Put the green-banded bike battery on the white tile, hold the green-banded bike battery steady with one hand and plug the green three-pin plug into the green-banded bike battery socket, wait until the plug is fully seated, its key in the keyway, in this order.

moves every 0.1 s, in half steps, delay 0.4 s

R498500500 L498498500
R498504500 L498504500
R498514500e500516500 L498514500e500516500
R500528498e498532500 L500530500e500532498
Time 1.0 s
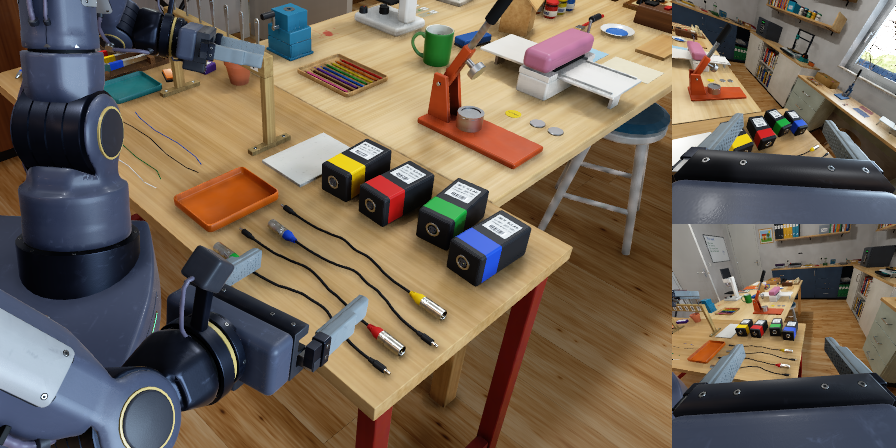C538 R493604363553522582584499445110e416529306 L471610503598521500506472404110e414528466

R500544498e500544500 L500544498e500544500
R500552498e510546497 L498552498e501548510
R498554500e512546498 L498552498e503548510
R498546500e504544500 L498544500e501544504
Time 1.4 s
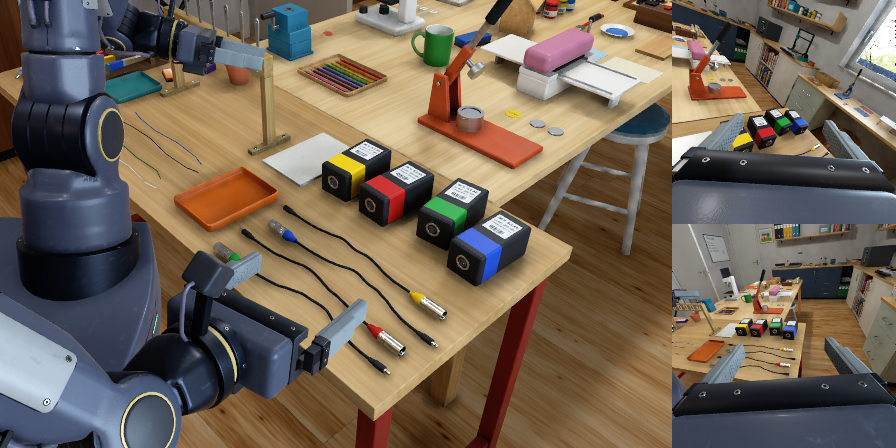C538 R493607363553522582584499445110e417530306 L471612503598521500506472404110e415529467

R498542500e498542502 L500540498e500544498
R498542500e498544500 L498542500e500544500
R498542500e498544500 L498542500e500544500
R498542500e498544500 L498542500e498544500
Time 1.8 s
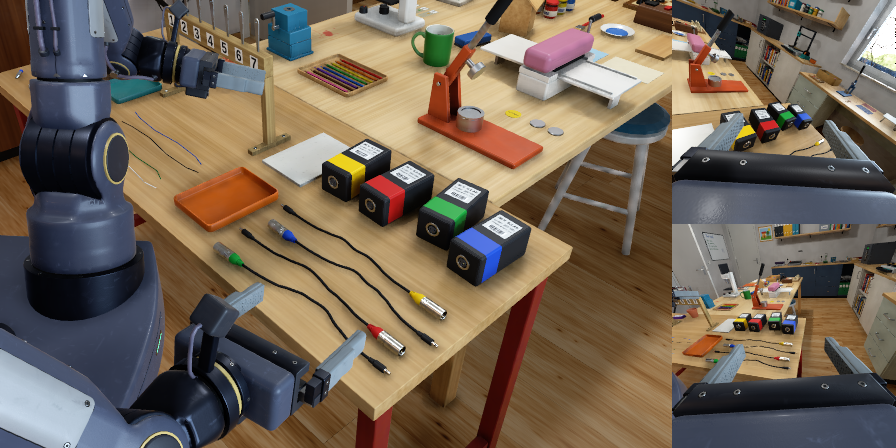C538 R493617363553522582584499445110e418539305 L471622503598521500506472404110e415539468

R498540500e498542502 L498540500e498542498
R498540498e498542500 L498540500e500542498
R500534498e492542501 L500534498e499540492
R500524498e486534502 L500522498e498532486
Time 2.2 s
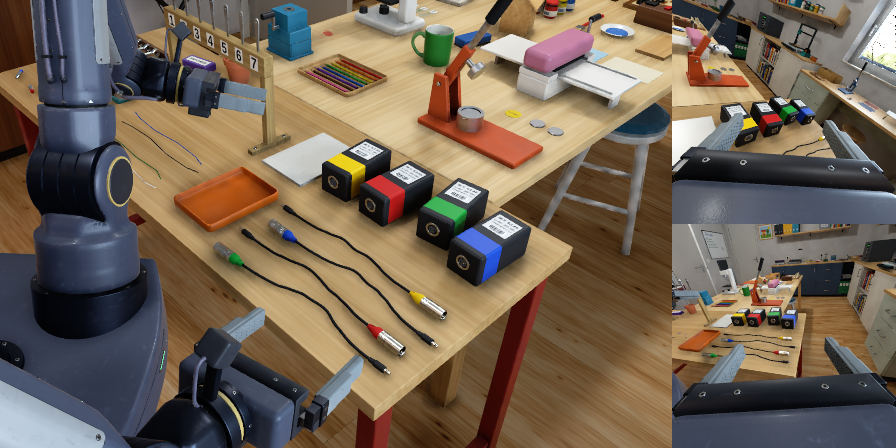C538 R493626363553522582584499445110e418548305 L471631503598521500506472404110e415548468

R498508500 L498508500
hold
hold
hold
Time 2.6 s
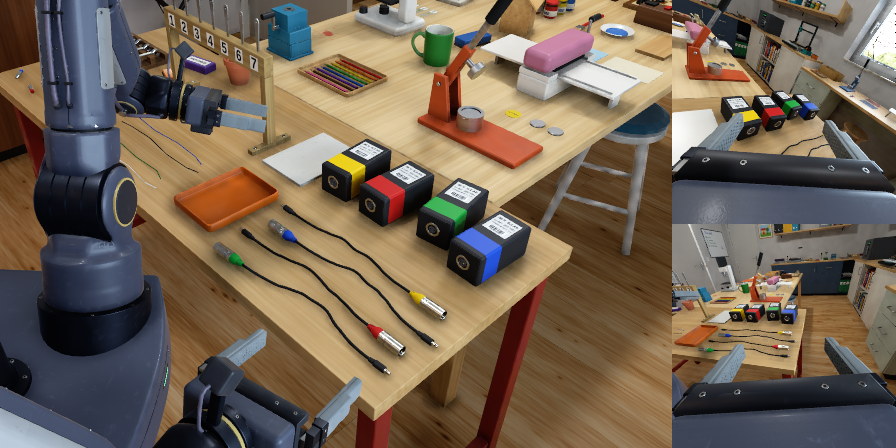C538 R493633363553522582584499445110e418557305 L472638503598521500506472404110e415556467

hold
L511494495500498504500
L527490493499494508497
L546482490499490512500
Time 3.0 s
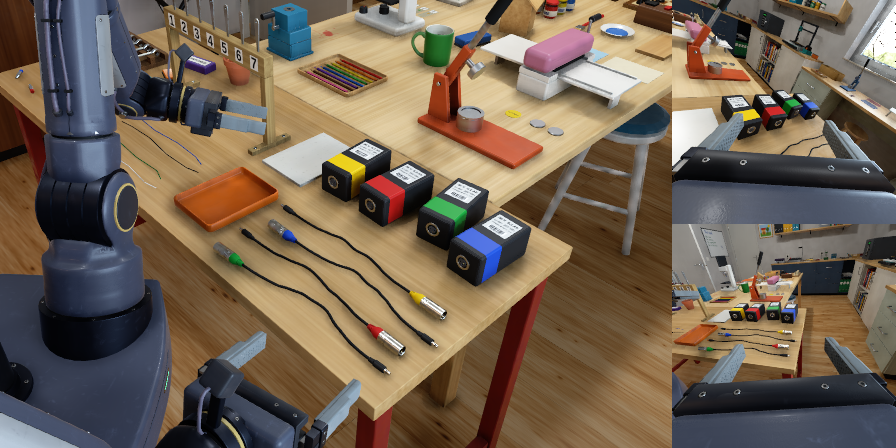C538 R493634363553522582584499445110e416559306 L471639503598521500506472404110e414558466

L560478487498486516494
L573476483498484520500
L583478480497482524496
L589482481497480526500e473496454
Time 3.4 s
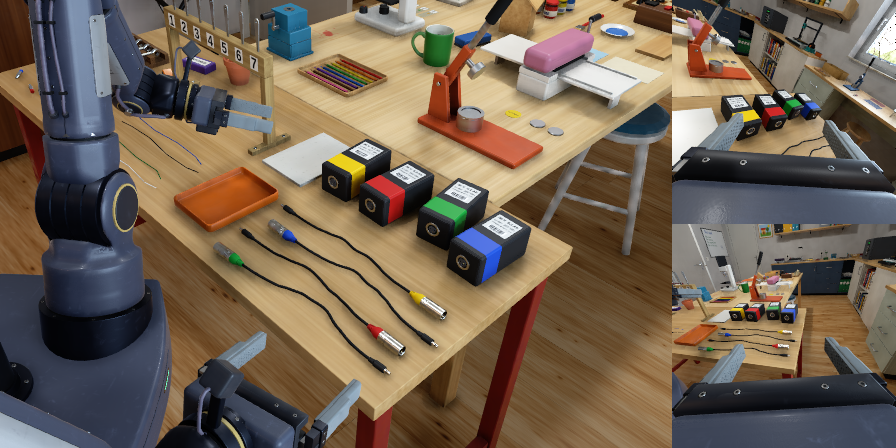C538 R493634363553522582584499445110e416559306 L475638502597525503510472405110e414557463

L591490481498478528497e484500482
L593502481499476526500
L591508479499478524497
L565512484498484518500
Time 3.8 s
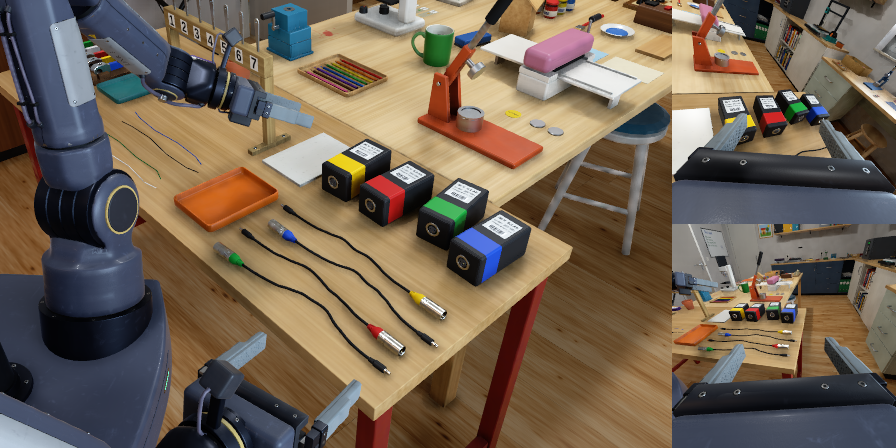C538 R493634363553522582584499445110e416559306 L491634499591539513525472407100e408554449

L540508489499490512500
L525508493499492508500e535498496
L525508493501492506500e542494483
L525510495501492506500
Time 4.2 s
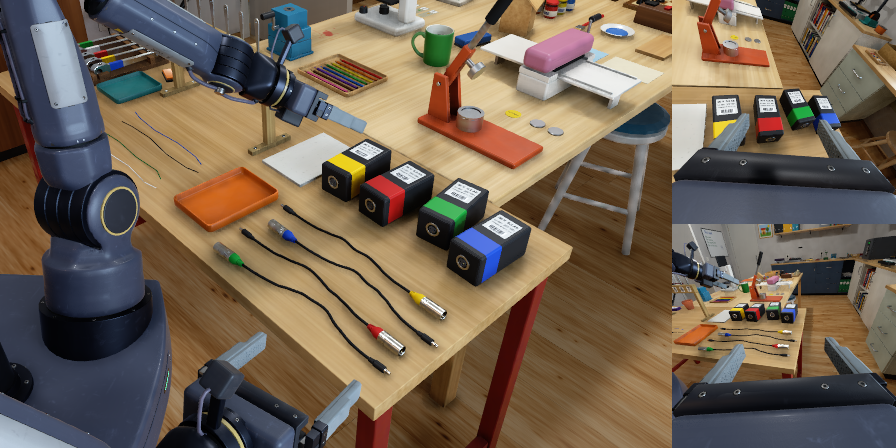C538 R493634363553522582584499445110e416559306 L510635495580554525543477413094e407554451

L529510492499494508500
L523510493499494508500
L513506496
hold
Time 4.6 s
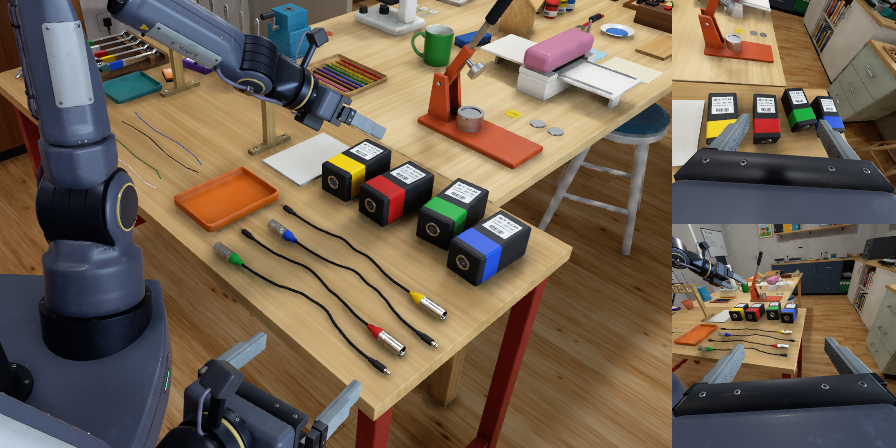C538 R493634363553522582584499445110e416559306 L515636493575559530549480415094e413554453

hold
Le493502511
hold
hold
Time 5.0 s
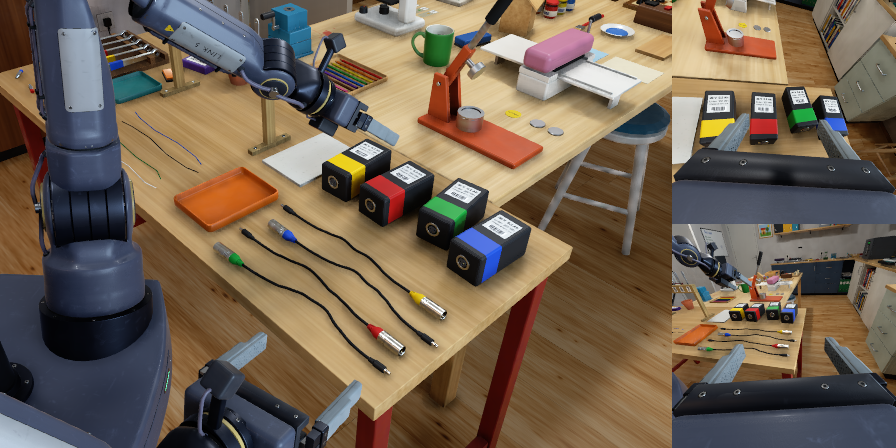C538 R493635363553522582584499445110e416559306 L520638492571562532553482417094e420554449

Le497500512
hold
Le489502523
Le484506532
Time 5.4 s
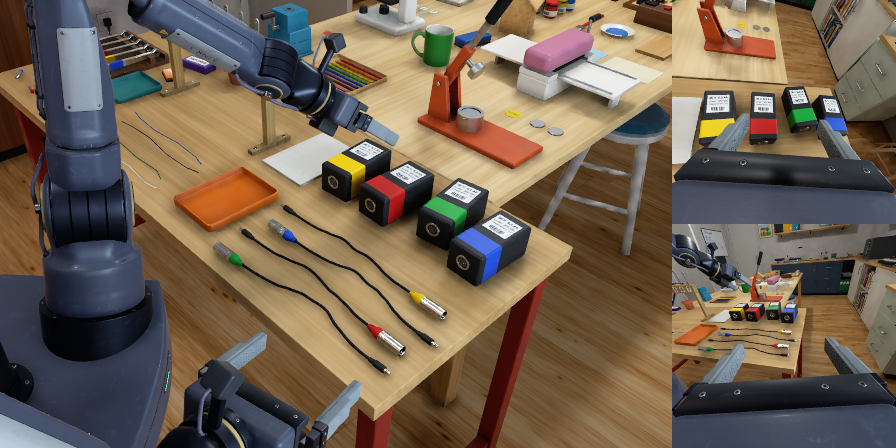C538 R493634363553522582584499445110e416559306 L520638492572562532553482417094e420554450

Le481508540
Le483508538
Le486508534
Le489508525
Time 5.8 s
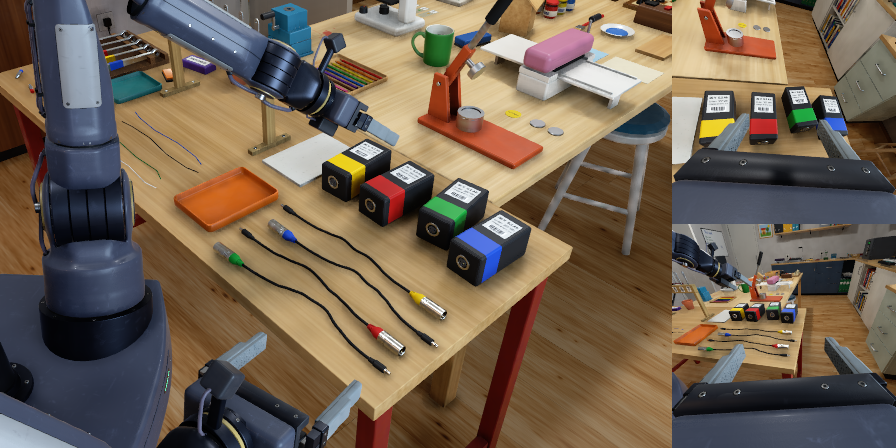C538 R493634363553522582584499445110e416559306 L520638492572562532553482417094e419555453

L500500498500500500497
L519508496500496504497e503528575
L541522491499488510497e527560634
L560536487498484516500e566584649
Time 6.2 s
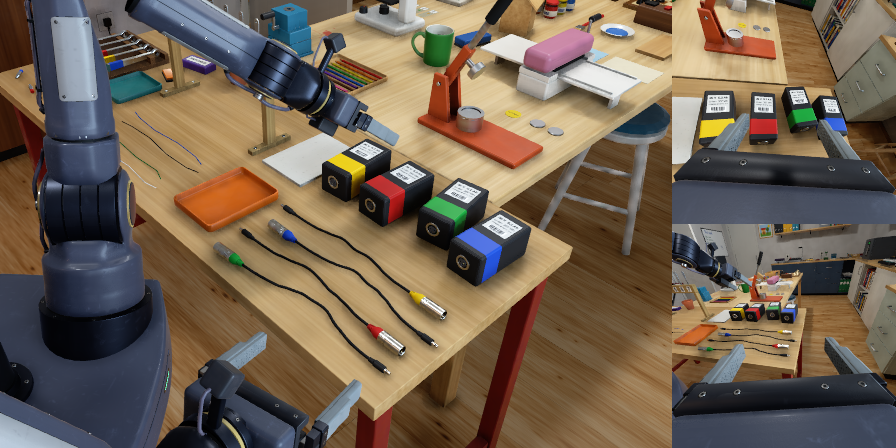C538 R493634363553522582584499445110e416559306 L520638492572562532553482417094e415556460

L568544484500482518500e603590614
L573552481499482520500e624586572
L573560479499482520500
L567562480502482518500
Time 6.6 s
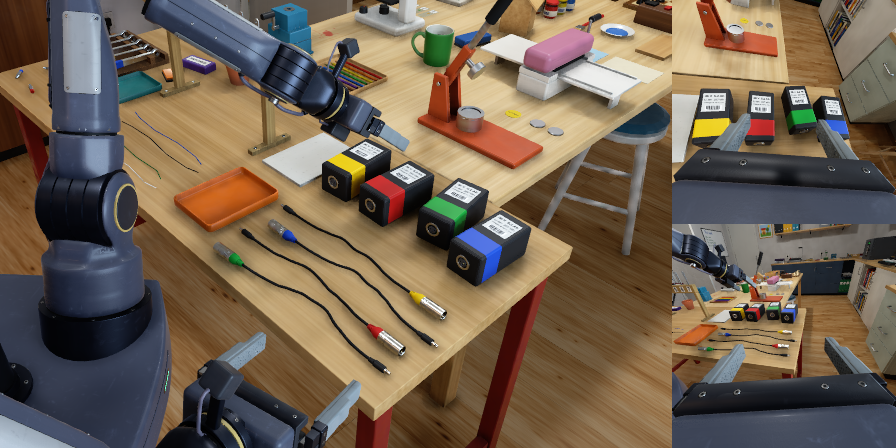C538 R493634363553522582584499445110e416559306 L524640492569564534556483419091e416562476

L559558483502482516500
L550550486500486514500
L537536491501490510500
L525524493501492506500
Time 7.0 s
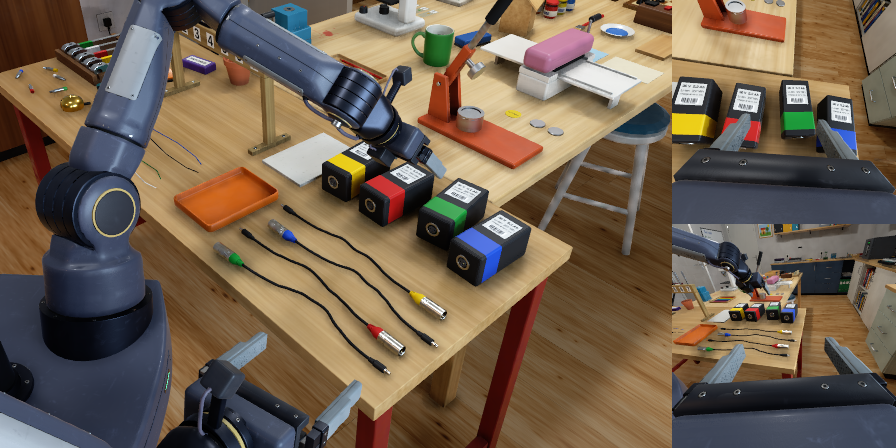C538 R493635363554522582584499445110e416559306 L540653488552574542569492428091e439580493

L511510495
L502502498
hold
hold
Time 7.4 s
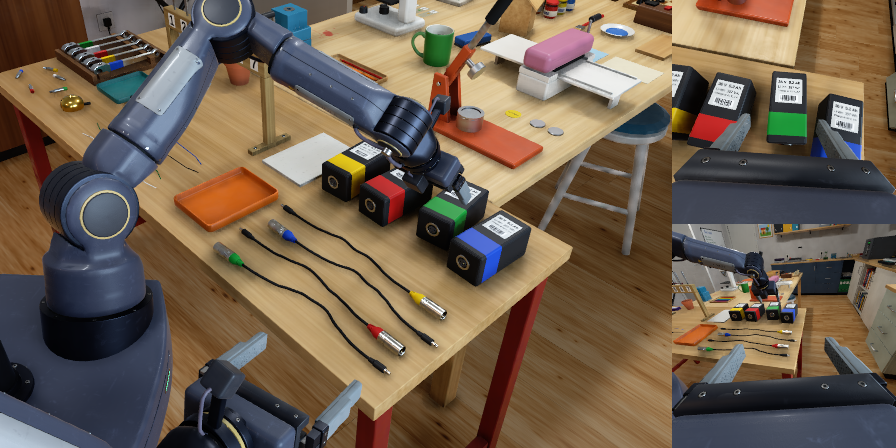C538 R493635363553522582584499445110e416559306 L549662486541579546575499434091e459592492

hold
hold
L496496500
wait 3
L505510505
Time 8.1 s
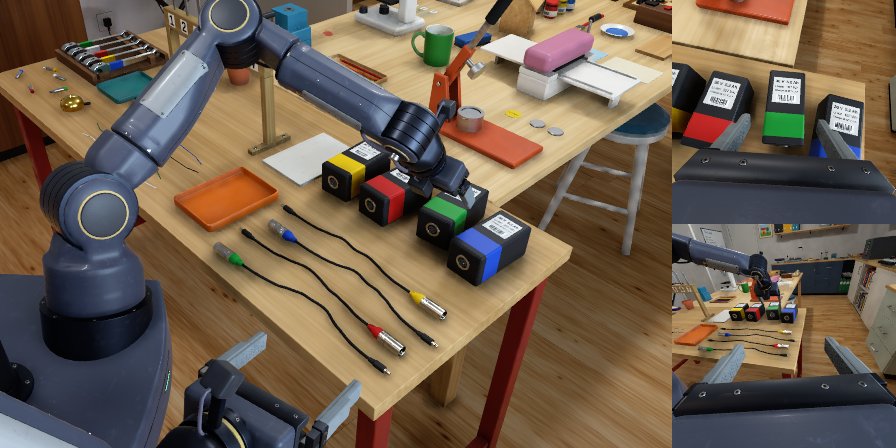C538 R493634363553522582584499445110e416559306 L551664485539579548577500436091e461594491

L510522513
L517536522
L523544527
L527552530
L525550527
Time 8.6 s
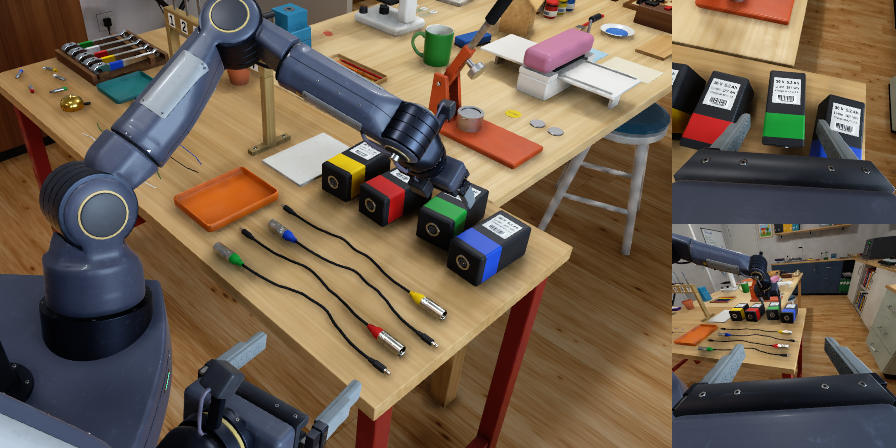C538 R493634363553522582584499445110e416559306 L552665486539579547577500436091e461594491

L521540525
L514528518
L507514509e505520507
hold
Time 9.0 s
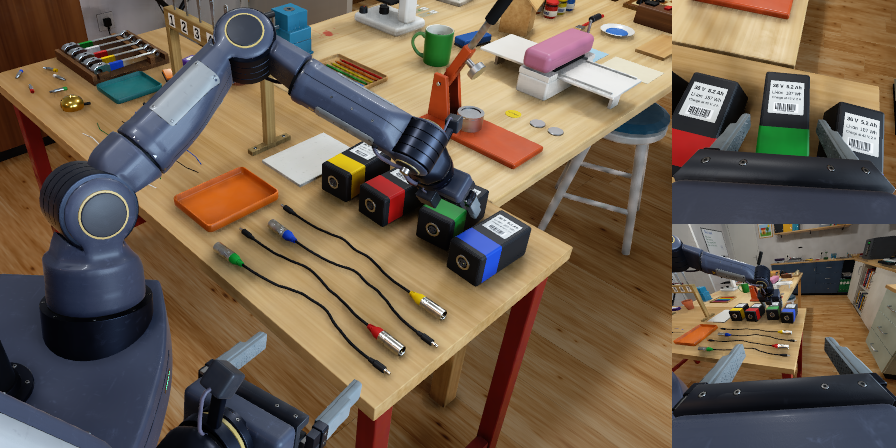C538 R493634363553522582584499445110e416559306 L557675491539579547577501436091e465601492

hold
L498498498500500500460
L498498500500500500460
L498498500500500500460
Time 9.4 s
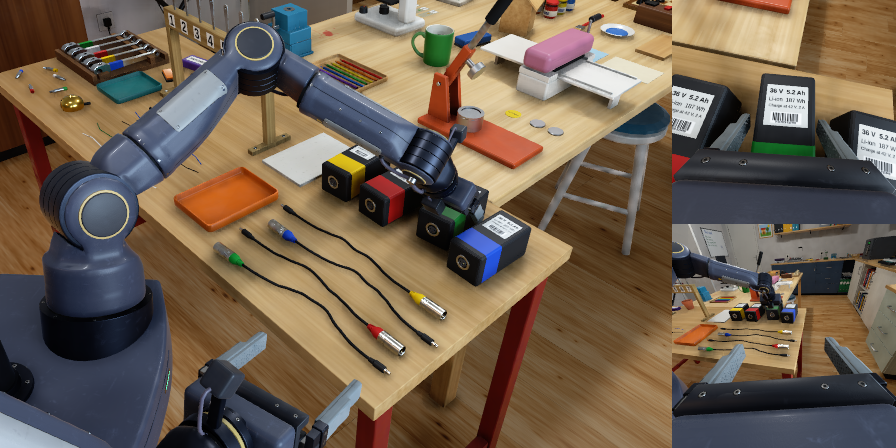C538 R493634363553522582584499445110e416559306 L560681495539579547577500436091e468606493

L498498500500500500460
L498498498500500500460
L498498500500500500490
L498498500500500500490
L498498500500500500490
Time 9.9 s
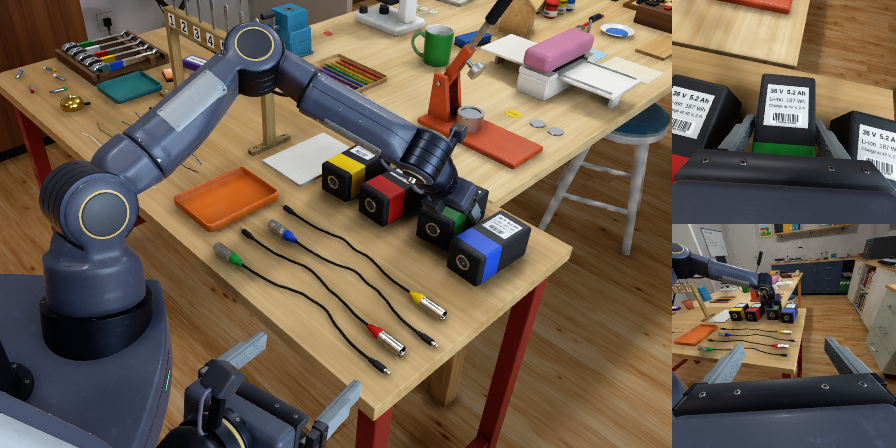C538 R493634363553522582584499445110e416559306 L560681495539579548577500436078e468607493

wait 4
L498482500
R498500502500500500497 L498464500
R492504513496496500500 L500434498
R486512529492490499490 L498412498
R482522548488482500500 L485398506
R478530566484478500488 L471398519
R472536579480474499500 L447426538500502498500
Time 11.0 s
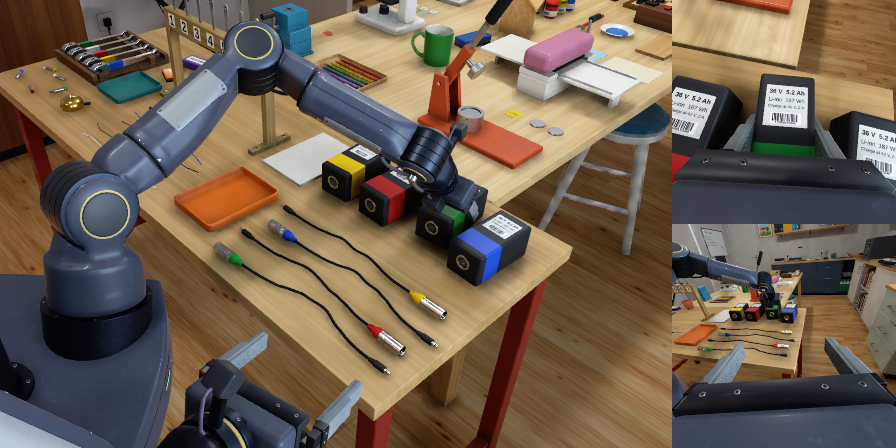C538 R493635364553522582584499445110e416559306 L560679495539579547577501436070e467606493

R469540587478470499489 L429464554
R468542593478466499500 L415484568e416466530
R468540591478466499490 L415490564502502500500
R467540589480466499500 L413490564502502500500
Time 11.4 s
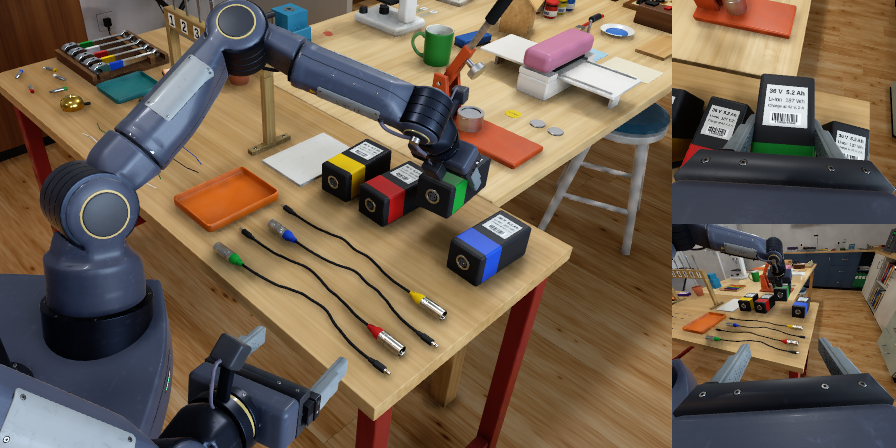C538 R491638371546528585588496453093e421559306 L558663496539579547577500436070e461596493

R467538587482466500490 L416488562500502500500
R469540587482466500500 L415488564500502500500
R469540587484466500491 L415490564
R467540589484464500500 L413490566
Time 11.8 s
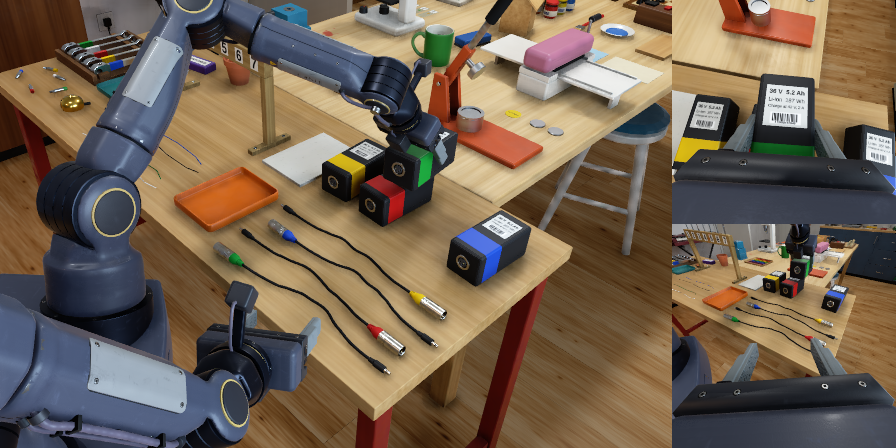C538 R484648392524542587597489478069e433561310 L542657509540579546576500434070e444588498

R469538585486464500493 L416490562502502500500e435474486
R469538585486464500500 L413490564e438476484
R467538587488464502500 L413490564e444478481
R467536585490464503500 L415492564500500500500e450482480
